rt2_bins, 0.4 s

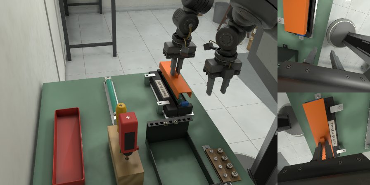R 463 -36 111, 5 1 -100, 97 23 5, 11. L 333 89 118, 0 0 -100, -97 -24 0, 44. Base. Camera 620 811 646, -2 -80 -60, -100 0 3

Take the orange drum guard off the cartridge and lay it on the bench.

0 129 128 130 126 135 128 255 128 128 128 128 128 128 153 128 128 128
